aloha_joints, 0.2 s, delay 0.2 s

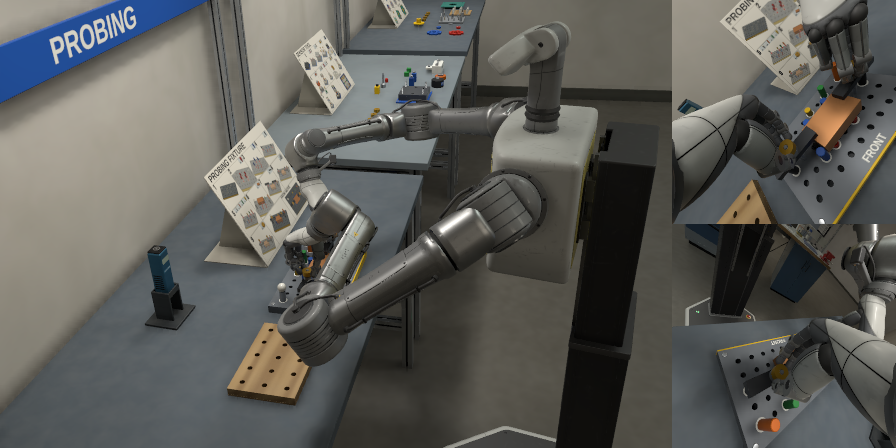R joints 65 41 -59 88 112 -87 -81, 597 -113 99, 1 0 -100, -73 68 0, 22, tips 15 30 134, 25 70 135, 7 68 135, -11 44 70. L joints 48 40 -64 126 26 -88 72, 568 64 98, 0 0 -100, -97 22 0, 20, tips 16 -32 134, 25 -69 134, 7 -67 134, -10 -44 69. Torso joints 743. Base. Camera -111 1297 1000, 38 -79 -48, -91 -41 -5
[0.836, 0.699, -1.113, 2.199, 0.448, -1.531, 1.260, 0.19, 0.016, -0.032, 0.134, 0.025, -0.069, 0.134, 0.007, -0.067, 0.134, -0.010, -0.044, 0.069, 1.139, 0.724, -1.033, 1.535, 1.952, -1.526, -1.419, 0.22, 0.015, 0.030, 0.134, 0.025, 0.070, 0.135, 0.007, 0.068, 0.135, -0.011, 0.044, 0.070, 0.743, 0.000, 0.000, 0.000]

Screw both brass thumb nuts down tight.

[0.956, 0.888, -1.155, 2.132, 0.947, -0.975, 0.447, 0.04, 0.016, -0.044, 0.130, 0.025, -0.064, 0.133, 0.007, -0.063, 0.132, -0.010, -0.044, 0.063, 1.029, 0.918, -1.058, 1.863, 1.668, -1.028, -0.598, 0.05, 0.016, 0.041, 0.132, 0.025, 0.067, 0.134, 0.006, 0.065, 0.134, -0.011, 0.044, 0.066, 0.743, 0.000, 0.000, 0.000]
